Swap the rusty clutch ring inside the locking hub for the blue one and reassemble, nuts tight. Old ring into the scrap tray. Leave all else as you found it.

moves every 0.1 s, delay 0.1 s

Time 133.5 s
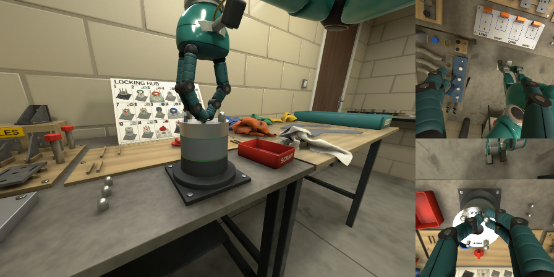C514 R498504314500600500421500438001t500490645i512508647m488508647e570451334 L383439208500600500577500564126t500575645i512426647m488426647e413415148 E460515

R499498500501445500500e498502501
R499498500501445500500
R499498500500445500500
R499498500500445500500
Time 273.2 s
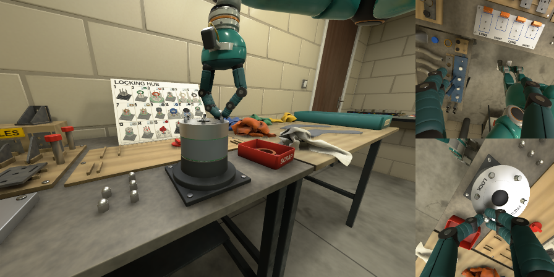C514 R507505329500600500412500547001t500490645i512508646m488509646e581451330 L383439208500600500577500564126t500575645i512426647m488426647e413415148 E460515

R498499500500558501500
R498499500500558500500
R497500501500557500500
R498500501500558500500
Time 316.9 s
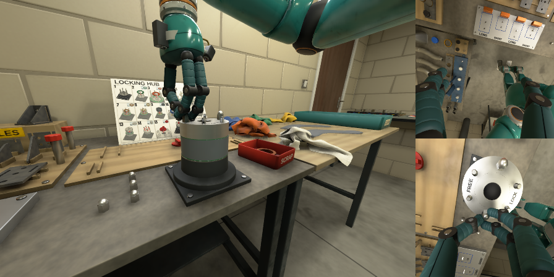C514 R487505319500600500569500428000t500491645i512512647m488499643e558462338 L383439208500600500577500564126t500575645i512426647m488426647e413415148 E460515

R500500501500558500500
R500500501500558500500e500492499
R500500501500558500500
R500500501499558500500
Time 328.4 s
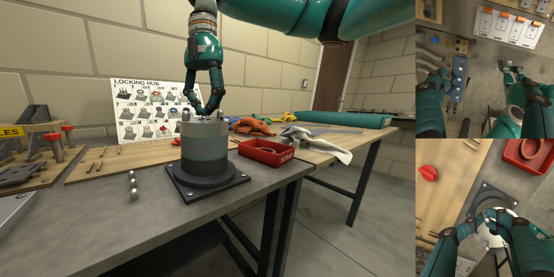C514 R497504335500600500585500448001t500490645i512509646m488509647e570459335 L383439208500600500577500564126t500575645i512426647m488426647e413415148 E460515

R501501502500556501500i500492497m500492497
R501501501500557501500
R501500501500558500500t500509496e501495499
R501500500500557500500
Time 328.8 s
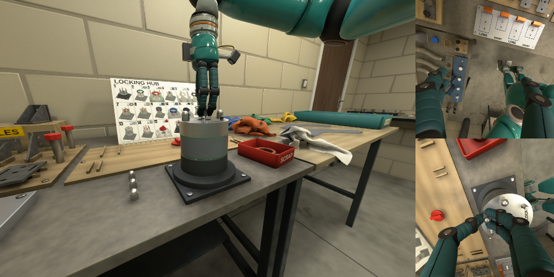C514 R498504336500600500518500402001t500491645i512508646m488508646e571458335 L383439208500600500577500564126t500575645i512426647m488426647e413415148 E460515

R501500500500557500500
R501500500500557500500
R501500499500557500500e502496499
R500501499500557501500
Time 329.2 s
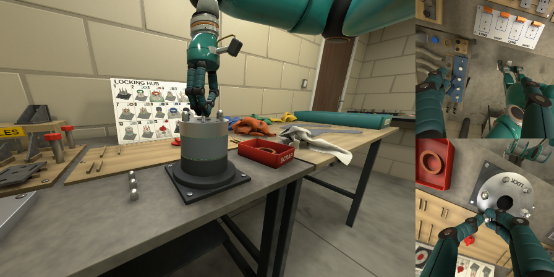C514 R498505335501600500437501422000t500491645i512508646m488508647e571457335 L383439208500600500577500564126t500575645i512426647m488426647e413415148 E460515

R500500499500557501500
R500500499500557500500e499494499
R499501499500557500500
R499500499500557500500
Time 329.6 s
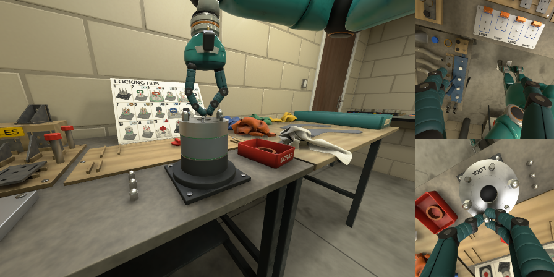C514 R499504335501600500400501498000t500490645i512508646m488508646e572455334 L383439208500600500577500564126t500575645i512426647m488426647e413415149 E460515

R499500499500557501500
R498501500500557501500
R498500500500557500500
R498500500500558500500e500494499
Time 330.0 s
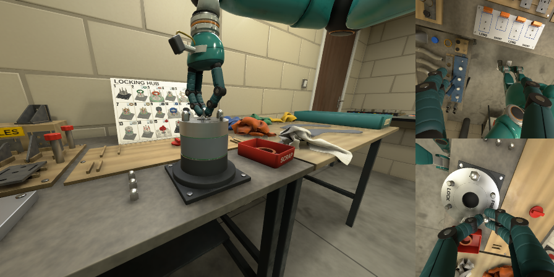C514 R498505334500600500433500574000t500490645i512507646m488507646e572454334 L383439208500600500577500564126t500575645i512426647m488426647e413415149 E460515

R498501500500557500500
R498501500500557500500
R498500501500557500500
R498500501500557501500
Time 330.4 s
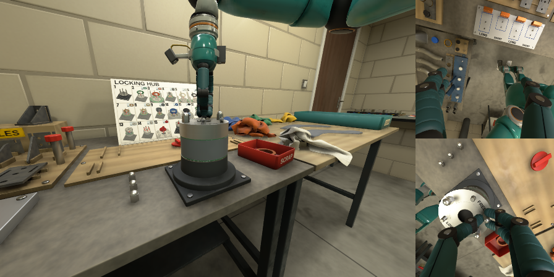C514 R498505334500600500514500599000t500490645i512507646m488508646e572453334 L383439208500600500577500564126t500575645i512426647m488426647e413415148 E460515

R498500501500557501500
R498500502500553500500
R499500501500533500500
R499500501500512500500
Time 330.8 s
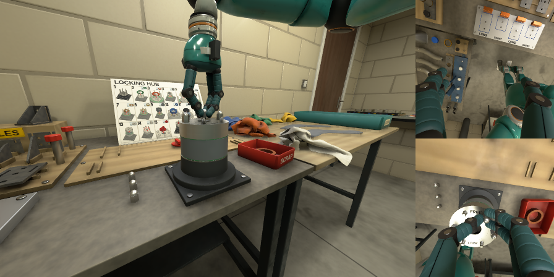C514 R497505334500600500580500560000t500490645i512507646m488508646e571453334 L383439208500600500577500564126t500575645i512426647m488426647e413415148 E460515

hold
hold
R500499501500501500500t500508497i500496498m500495498e501495499
R500498501t500503499i500498499m500498499e500495499
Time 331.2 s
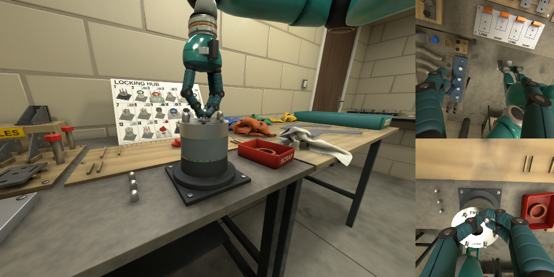C514 R497505334500600500583500556000t500490645i512507646m488508646e571453334 L383439208500600500577500564126t500575645i512426647m488426647e413415148 E460515

Rt500499500i500501500m500501500
R500499501501494500500t500498500i500502500m500502500
R501498501501474500500t500497500i500503500m500503500
R501499500500453500500t500496500i500504500m500504500
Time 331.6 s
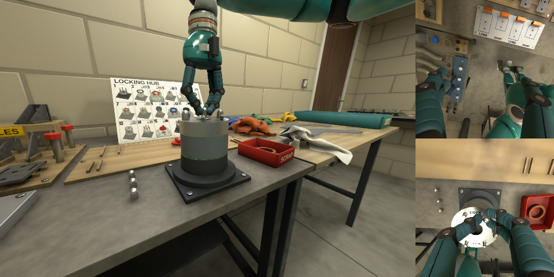C514 R497504335500600500579500562005t500488646i512509646m488510647e571451334 L383438208500600500577500564126t500575645i512426647m488426647e413415149 E460515

R500500500500444500500t500494499i500507500m500507499
R501501500500443500500t500494499m500507499
R501500499500442500500t500497500m500504500e502502500
R501500500500442499500t500500501
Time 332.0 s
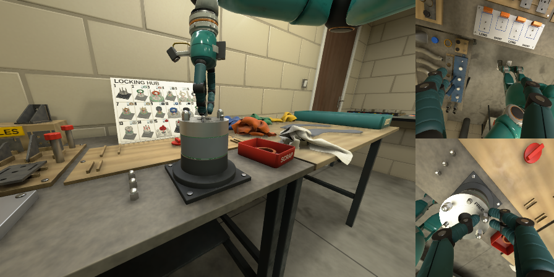C514 R498504334500600500508500600017t500481645i512515646m488516646e572452334 L383438208500600500577500564126t500575645i512426647m488426647e413415149 E460515

R501500500500442499500t500501500
R501500500500443500500t500501500m500499500
R501500501500443500500e500501500
R501500501500442500500
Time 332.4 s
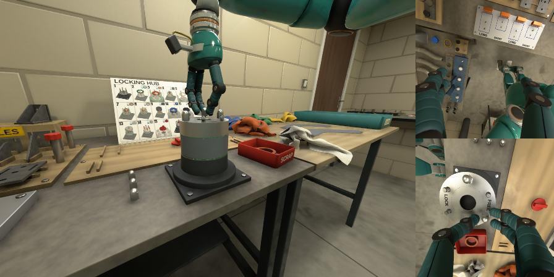C514 R498504334500600500428500570017t500482645i512516646m488517647e572454334 L383439208500600500577500564126t500575645i512426647m488426647e413415148 E460515

R500500501500442500500
R500500501500443500500
R500500501500443499500e499502501
R500500501500442499500
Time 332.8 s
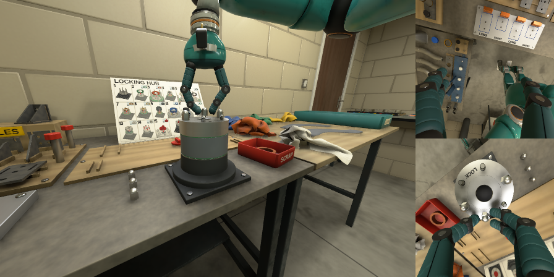C514 R498504335500600500400500490017t500482645i512516646m488517647e572455334 L383438208500600500577500564126t500575645i512426647m488426647e413415149 E460515

R500500501500442500500
R499500501500442500500e499500500
R499500501500443500500
R499500500500443500500
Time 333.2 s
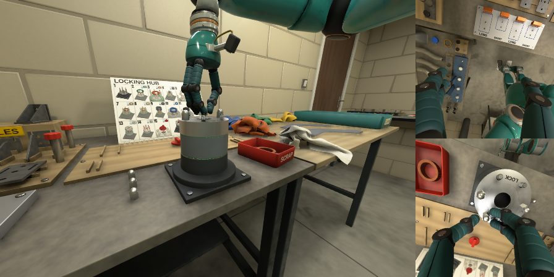C514 R498504335500600500444500417017t500482645i512516646m488517647e571456335 L383438208500600500577500564126t500575645i512426647m488426647e413415149 E460515

R499502500500442500500
R499499500500442500500
R499500500500443500500
R499500500500443500500e500500500
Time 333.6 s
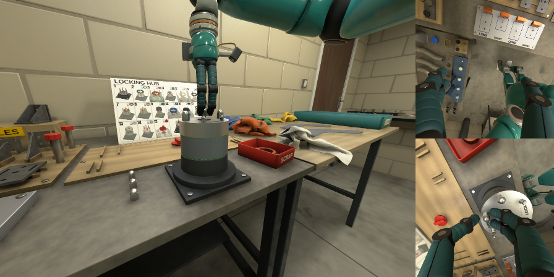C514 R498504335500600500527500404017t500482645i512516646m488517647e571458335 L383439208500600500577500564126t500575645i512426647m488426647e413415148 E460515

R499500500501442500500
R499500500501446500500t500504500i500496500m500496500
R499502499500467500500t500505500i500495500m500495500
R499500500500488500500t500505500m500495500
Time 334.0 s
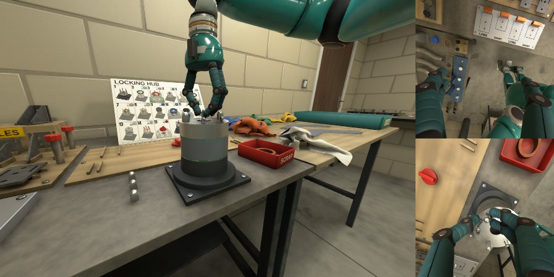C514 R497505335500600500588500453014t500484645i512515647m488515647e570459335 L383439208500600500577500564126t500575645i512426647m488426647e413415148 E460515

Rt500505500i500495500m500495500
Rt500505500i500495500m500499500
R500500500t500505500i500495500
Rt500503500i500495500
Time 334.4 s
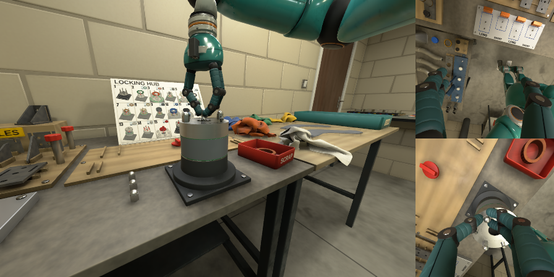C514 R497505335500600500590500457004t500489646i512510647m488512647e570460335 L383439208500600500577500564126t500575645i512426647m488426647e413415148 E460515

Rt500501499i500499499m500498499
Rt500505498i500496498m500494498
Rt500508496i500494497m500491497
R500500500500504500500t500510495i500492496m500491496
R500500500500524500500m500492497
R501500501500546500500t500507497i500495498m500495498
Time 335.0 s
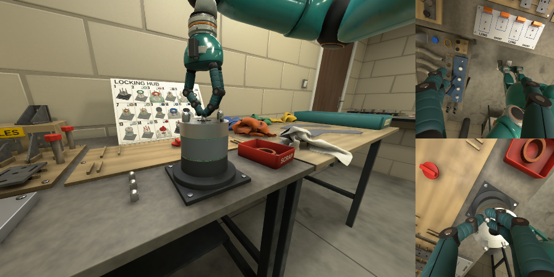C514 R497505335500600500589500454001t500491645i512508646m488511646e570460335 L383439208500600500577500564126t500575645i512426647m488426647e413415148 E460515

R501499501500556500500
R501499500500557501500m500495498e503495499
R501500500500557501500t500508497i500494498m500494498
R501500500500558500500
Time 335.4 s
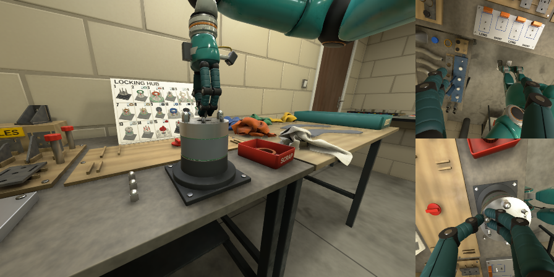C514 R497504336500600500532500405001t500491645i512508646m488511646e571458335 L383439208500600500577500564126t500575645i512426647m488426647e413415148 E460515

R501499499500558500500t500510496i500493497m500493498e502493498
R500500499500558500500
R500500499500558501500
R500500499500557501500t500510495
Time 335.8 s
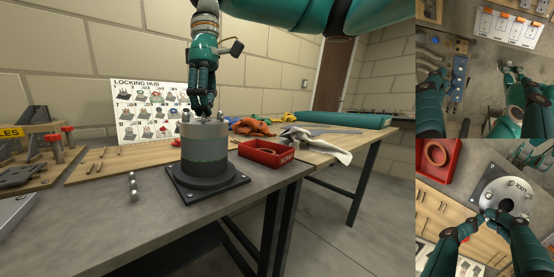C514 R498505335501600501448501415001t500491645i512508646m488510646e572457334 L383439208500600500577500564126t500575645i512426647m488426647e413415148 E460515

R499500499500557500500
R499500499500558500500
R499500499500558501500e501495499
R498500499500558501500
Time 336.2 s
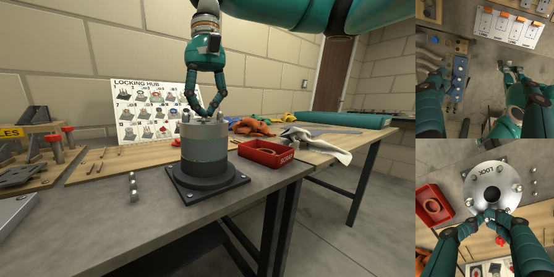C514 R499505335501600500401501484000t500491645i512507646m488509646e572456334 L383439208500600500577500564126t500575645i512426647m488426647e413415148 E460515

R498500500500558500500
R498500500500557500500
R498500500500558501500
R498500501500558501500e499495499
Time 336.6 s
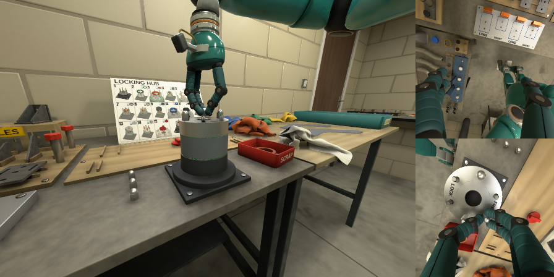C514 R498504334501600500424501565000t500491645i512507646m488509646e572454334 L383438208500600500577500564126t500575645i512426647m488426647e413415149 E460515

R498500501500558500500
R498500501500558500500
R498500502500558500500
R498500502500557500500e500494499
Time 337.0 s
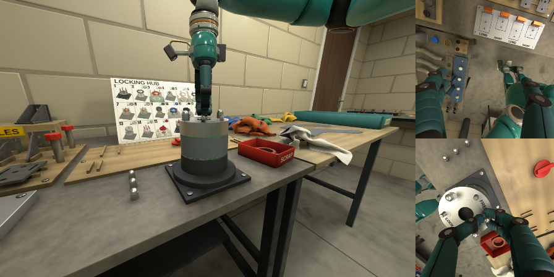C514 R498504334500600500502500600000t500491645i512507646m488509646e572453334 L383438208500600500577500564126t500575645i512426647m488426647e413415149 E460515

R499500502501557500500
R499500502501554500500
R499500502500534500500
R500500501500512500500
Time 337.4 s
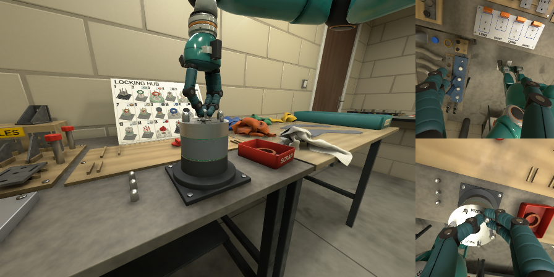C514 R497505334500600500576500565000t500491645i512507646m488509646e571452334 L383439208500600500577500564126t500575645i512426647m488426647e413415148 E460515

hold
hold
R500500501500501500500t500507497i500497499m500497499
Rt500502499i500499500m500499500
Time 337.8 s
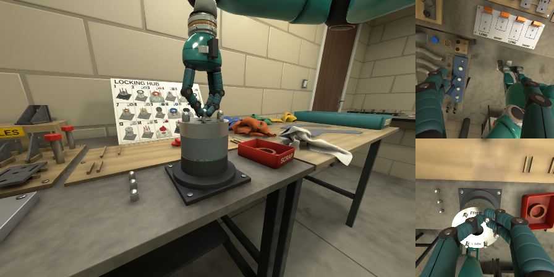C514 R497505334500600500583500556000t500491645i512507646m488510646e571451334 L383439208500600500577500564126t500575645i512426647m488426647e413415148 E460515

R501500501500500500500t500499500i500501500m500501500
R501500501500495500500t500498500i500502500m500502500
R501499501500474500500t500497500i500504500m500504500
R501499500500454500500t500496500i500505500m500505500
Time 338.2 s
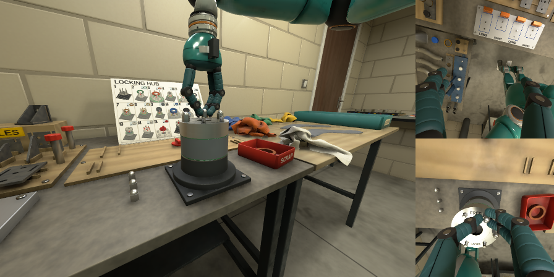C514 R497505334500600500579500562005t500488646i512509646m488511647e571451334 L383439208500600500577500564126t500575645i512426647m488426647e413415148 E460515

R501499499500445500500t500494500i500507500m500506500
R501500499500442500500t500495499m500504500
R501500500500442500500t500497500m500502500e500500500
R501500500500443500500
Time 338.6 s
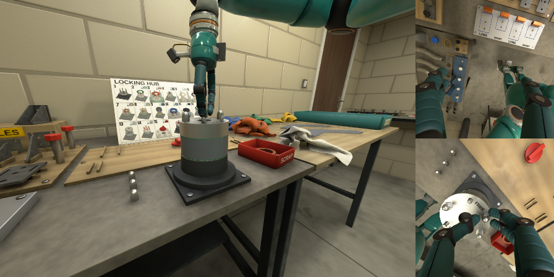C514 R498504334500600500507500600016t500482645i512515646m488517647e572453334 L383439208500600500577500564126t500575645i512426647m488426647e413415148 E460515

R501500500500442500500
R501499501500442500500t500501500
R501500501500442499500
R500500501500442500500e499500500
